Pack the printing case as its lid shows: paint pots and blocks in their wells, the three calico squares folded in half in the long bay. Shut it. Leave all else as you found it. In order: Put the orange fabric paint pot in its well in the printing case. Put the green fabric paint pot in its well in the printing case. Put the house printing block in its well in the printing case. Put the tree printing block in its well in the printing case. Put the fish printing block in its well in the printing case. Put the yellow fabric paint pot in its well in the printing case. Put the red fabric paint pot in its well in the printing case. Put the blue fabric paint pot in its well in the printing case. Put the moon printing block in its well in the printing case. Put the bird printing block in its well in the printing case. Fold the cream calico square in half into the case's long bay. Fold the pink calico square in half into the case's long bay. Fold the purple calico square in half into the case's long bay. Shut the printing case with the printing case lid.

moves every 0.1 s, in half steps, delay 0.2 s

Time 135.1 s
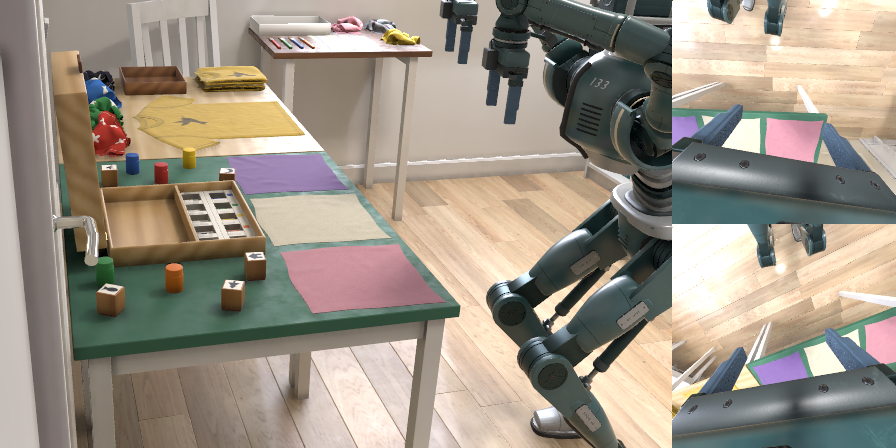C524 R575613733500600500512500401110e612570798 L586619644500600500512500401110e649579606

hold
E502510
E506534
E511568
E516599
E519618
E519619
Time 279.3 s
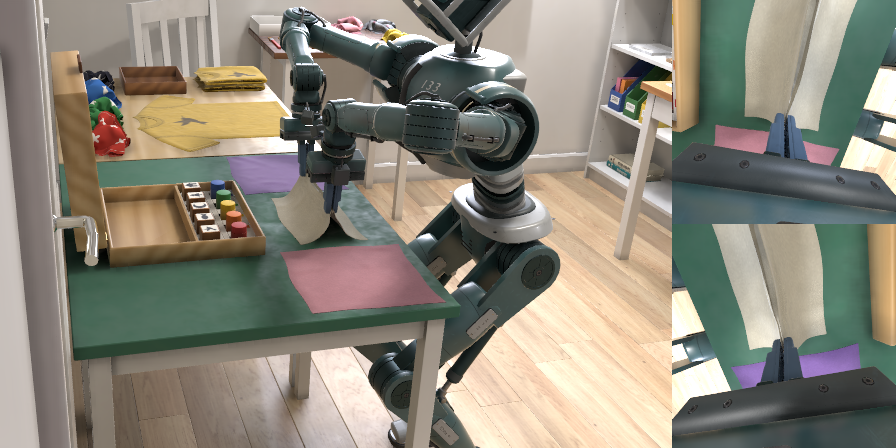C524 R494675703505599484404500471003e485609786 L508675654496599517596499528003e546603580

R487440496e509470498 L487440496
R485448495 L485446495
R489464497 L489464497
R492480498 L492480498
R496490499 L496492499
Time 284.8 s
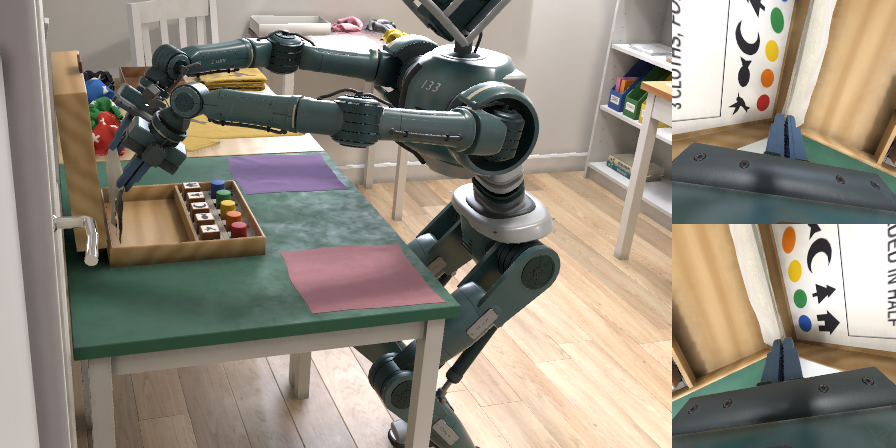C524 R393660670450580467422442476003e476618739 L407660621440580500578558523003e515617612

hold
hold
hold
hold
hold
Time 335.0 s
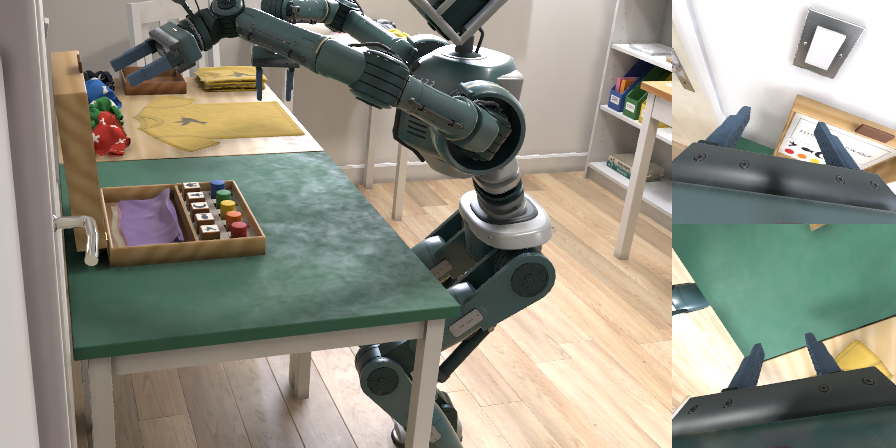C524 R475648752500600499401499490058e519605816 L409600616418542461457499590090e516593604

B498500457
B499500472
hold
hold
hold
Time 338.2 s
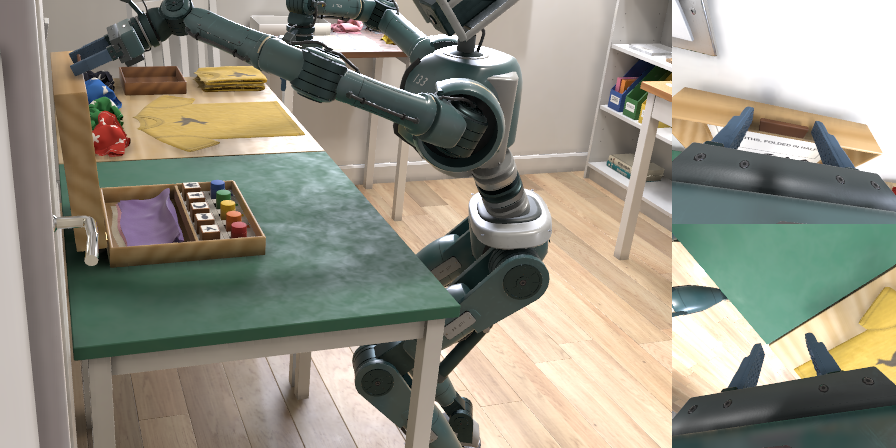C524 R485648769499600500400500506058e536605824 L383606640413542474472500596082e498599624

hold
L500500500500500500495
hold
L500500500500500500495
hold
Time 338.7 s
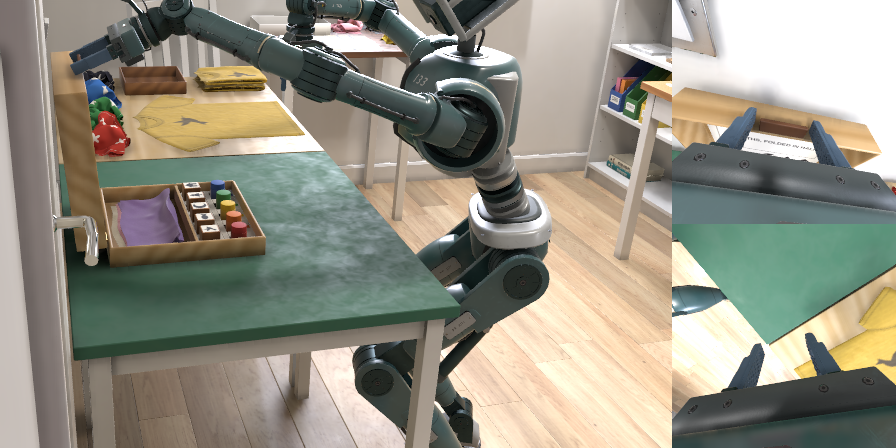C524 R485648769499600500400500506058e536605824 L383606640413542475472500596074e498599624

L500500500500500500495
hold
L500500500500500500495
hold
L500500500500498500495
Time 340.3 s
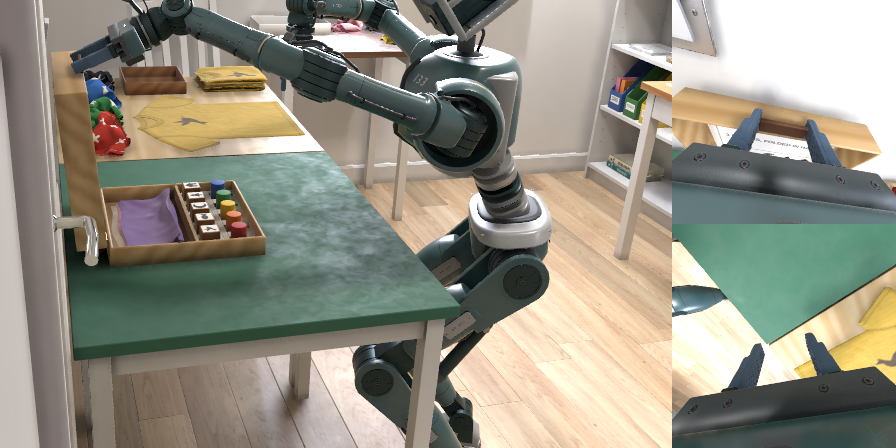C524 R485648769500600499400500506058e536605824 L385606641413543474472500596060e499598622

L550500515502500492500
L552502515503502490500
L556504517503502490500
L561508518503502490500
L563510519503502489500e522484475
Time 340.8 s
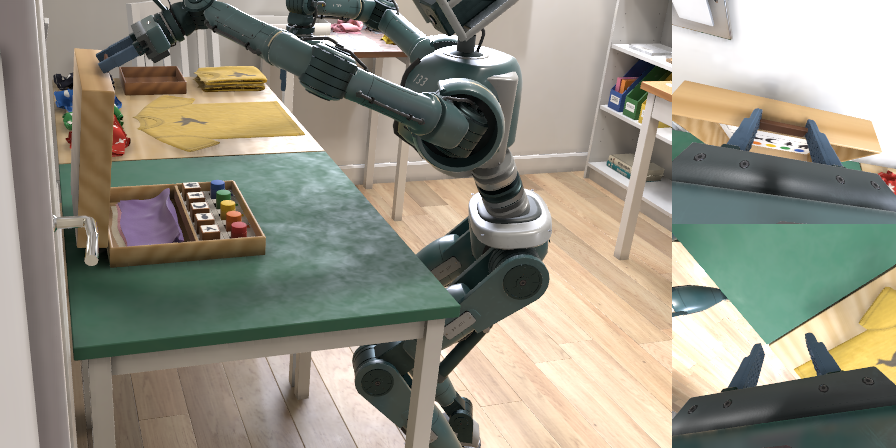C524 R485648769500600499400500506058e536605824 L398606645417549474471500596060e504595614

L564514517504500487500
L564518517503500489500
L564520517503502489500
L562522516503500489500
L560524516503500489500
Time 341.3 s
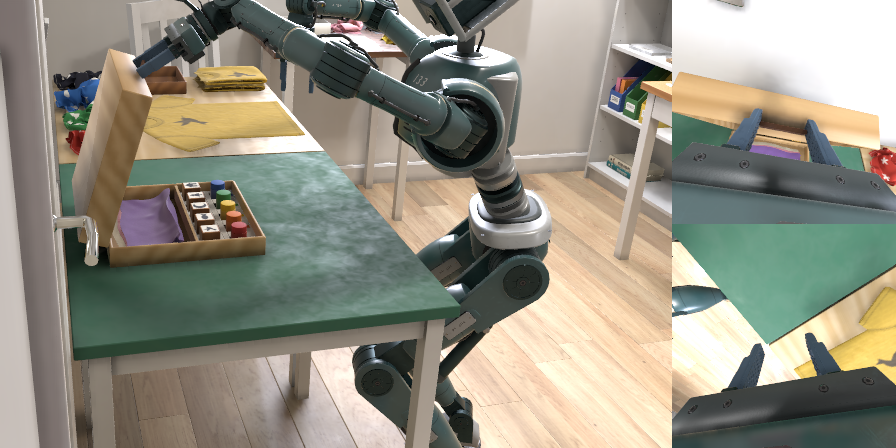C524 R485648769500600499400500506058e536606824 L415610650421556476471500596060e509593608

L558526515503502489500
L556528515503502489500
L552528514503500489500
L548528512505500491500
L543526511502500492500
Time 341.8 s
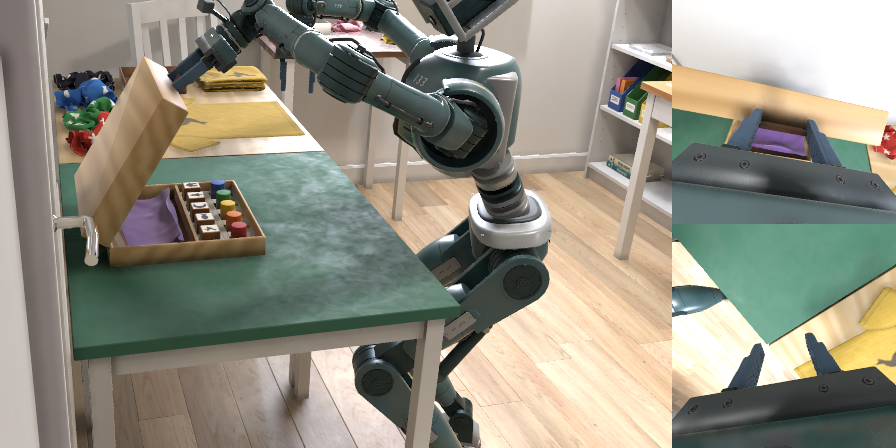C524 R485648769500600499400500506058e536606824 L430618655427564477471501596060e511593604

L541526510502500492500e506498493
L535524508502500492500
L527518508502500492500
L517510505
hold
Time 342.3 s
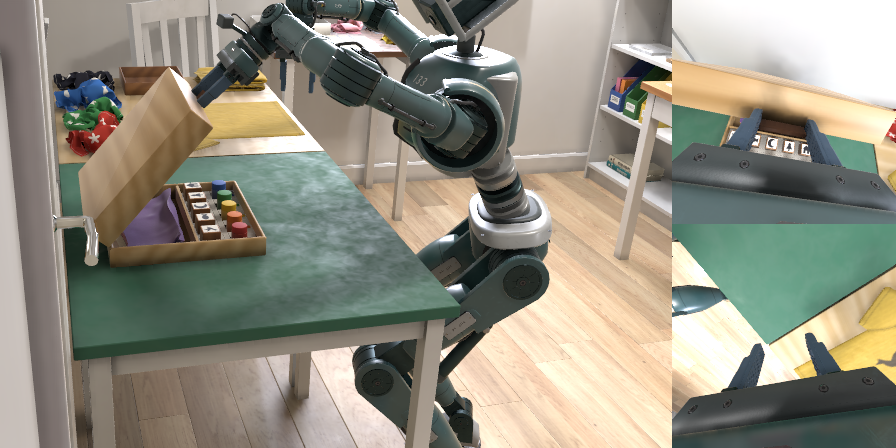C524 R485648769500600499400500506058e536606824 L440626658431569479471500596060e512594602

hold
hold
L513508504501500496500
L525522507502500494500
L534534510502500492500
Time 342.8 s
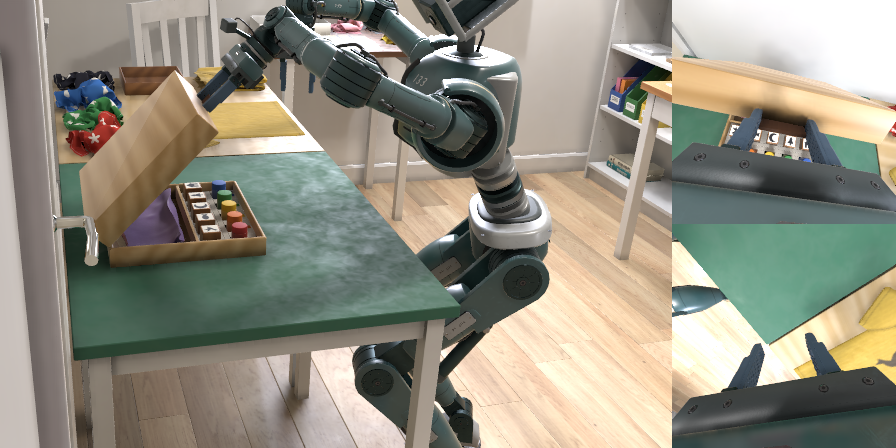C524 R485648769500600499400500506058e536605824 L442628658432571479471500596060e512594602

L540542512503500490500
L544552513503500489500
L546558514504500487500
L544564513504500487500
L540566514505500485500e492514500
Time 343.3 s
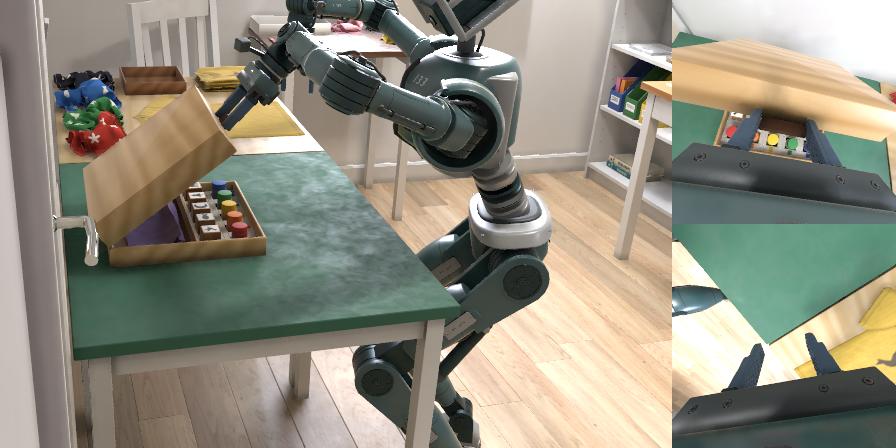C524 R485648769499600499400500506058e536605824 L453640661438576481471500596060e511598600

L536570513505500485500e491516502
L530572511504500487500e489522503
L526574510505500485500e487526502
L521570508504500487500
L517568507503500489500
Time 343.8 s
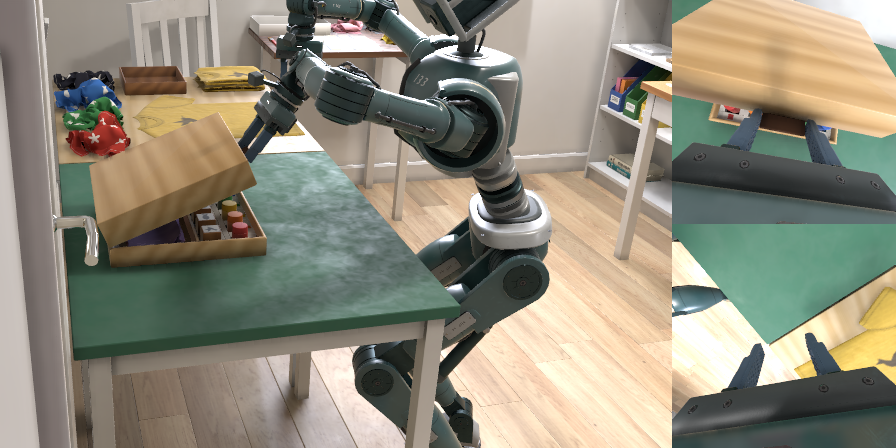C524 R486648769499600499400499506058e536605824 L463658664447583484471500596060e509603601

L513566506503500489500
L509560505503500490500
L505554504502500492500
L503548503502500492500
L499538502502500492500
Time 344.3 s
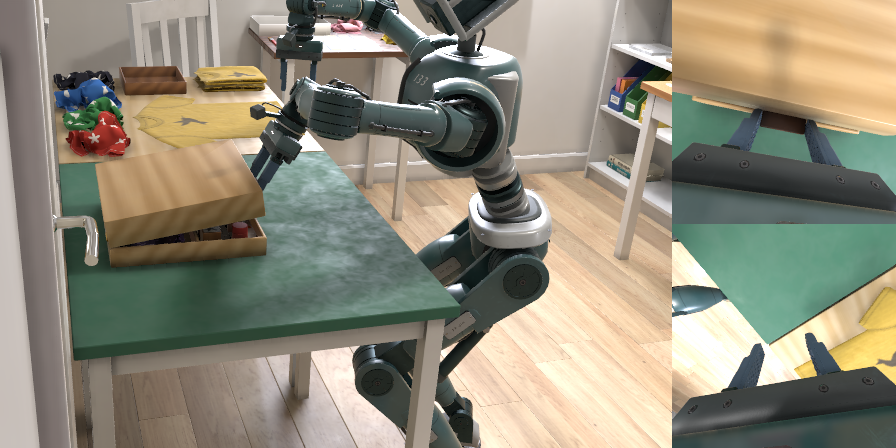C524 R485648769499600500400499506058e536605824 L468674666454588486471500596060e505611601

L499534502502500492500
L498532501e494510505
L498526501501500496500e496504505
L498520501501500496500
L498518501
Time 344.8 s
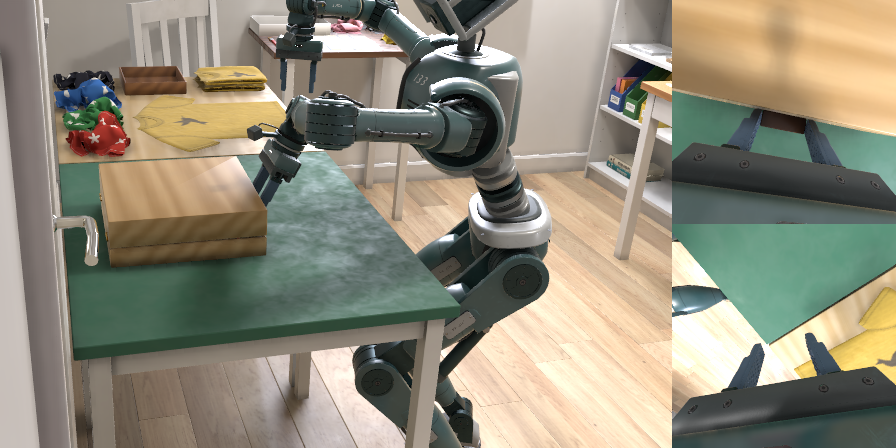C524 R486648769499600500400499506058e536605824 L468683666458590487471500596060e504614602

L498524501501500496500
L498524501
hold
hold
L498512501
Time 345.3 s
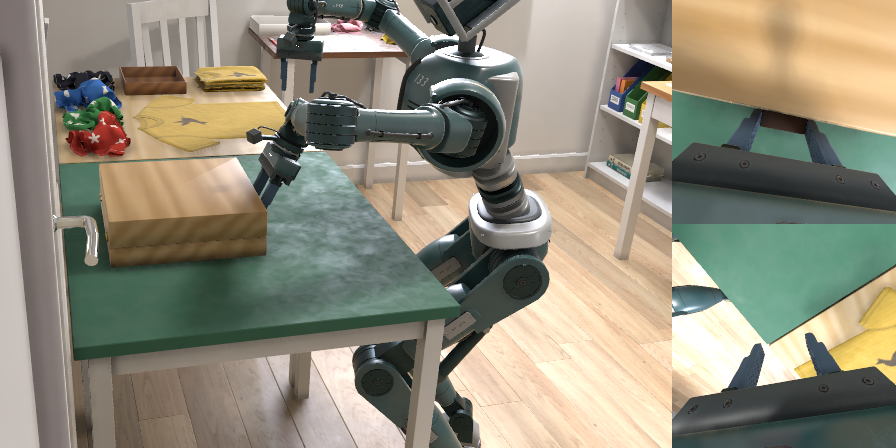C524 R486648769499600500400499506058e536606824 L468684666458590487471500596060e504615602

L498506501501500496525
L498504501
hold
hold
hold
hold
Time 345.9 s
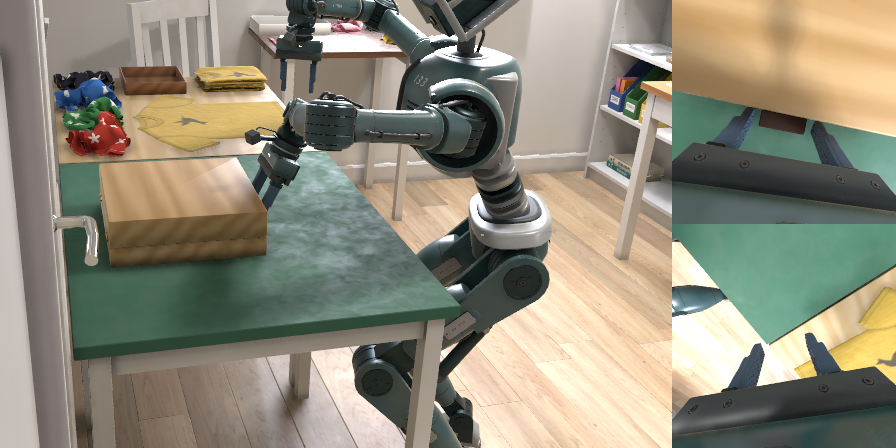C524 R485648769499600499400499506058e536606824 L468685666460591487471500596085e504615602

L500498500
L506490502
L513476504
L527458506
L536446505500502500503
L542446485499504496500
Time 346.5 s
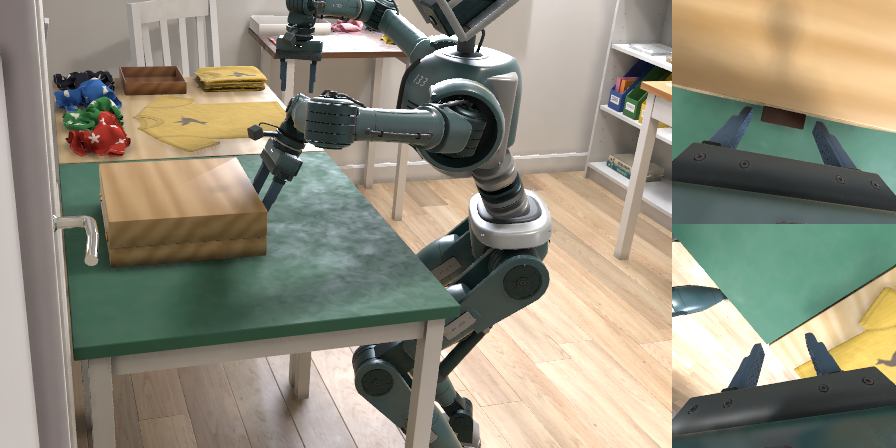C524 R485648769500600500400500506058e536606824 L471679667460591488471500596085e505612601

L542454465498506491504
L540462449500508487500
L539466441500510485505e563492437
L540466437500512485500
L540466437500512487504
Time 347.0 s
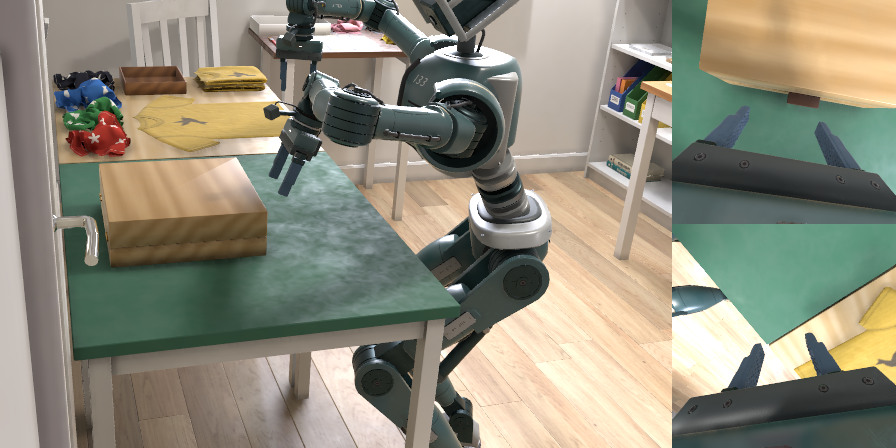C524 R485648769500600499400500506058e536605824 L482667657467594490477502597097e516608590

L540468437500510487500
L540468437500510485504
L540466437500510485500
L540466437500510485504
L540466437500510487500
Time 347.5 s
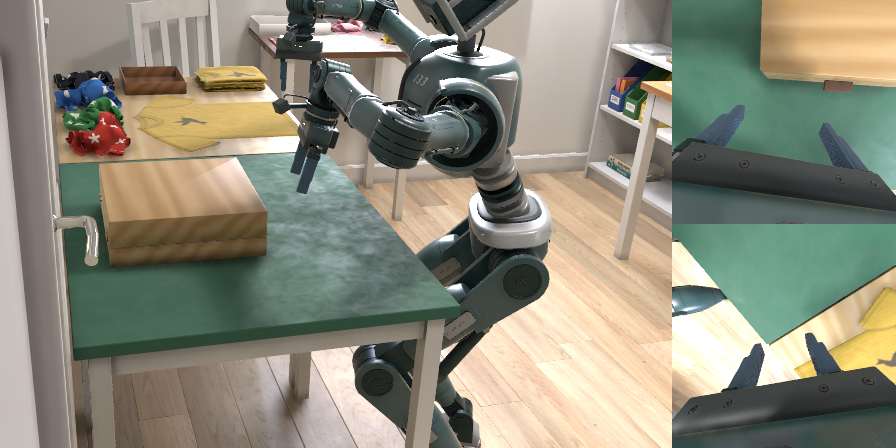C524 R485648769500600499400500506058e536605824 L493658640477597494488504599105e536613575

L536468442502510488500
L528476454501508490500
L517486472500504494500
L506494487
L501498496
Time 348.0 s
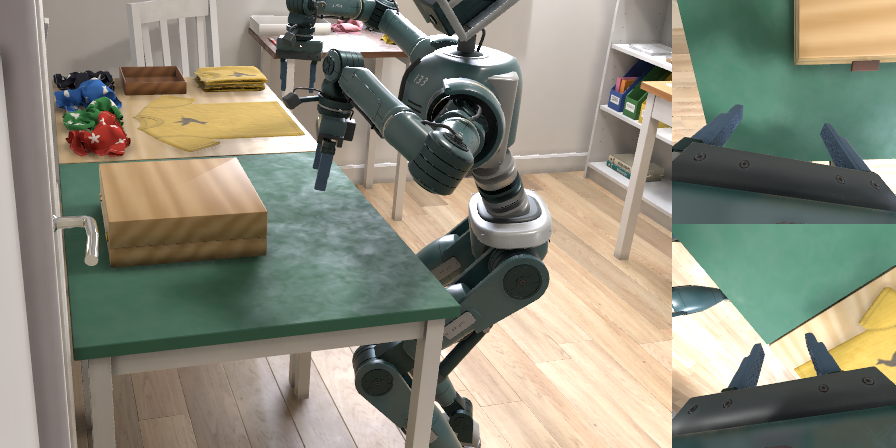C524 R485648769500600499400500506058e536605824 L502650627486599496496503600109e550619570

hold
hold
hold
hold
hold
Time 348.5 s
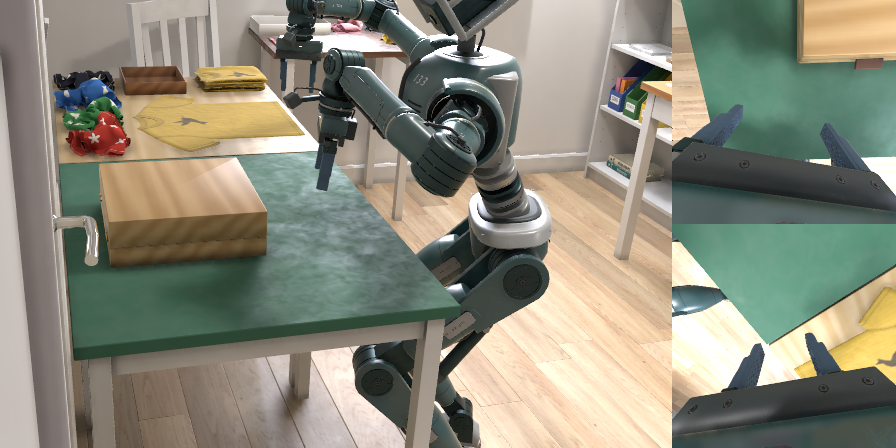C524 R485648769499600500400500506058e536605824 L502650626487599496496504600109e550619570

hold
hold
hold
hold
hold
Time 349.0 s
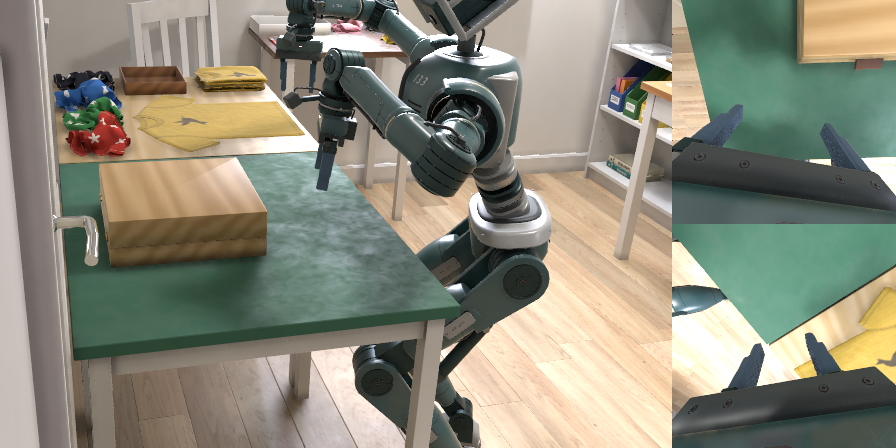C524 R485648769499600500400500506058e536605824 L502650626487599496496504600109e550619570

done
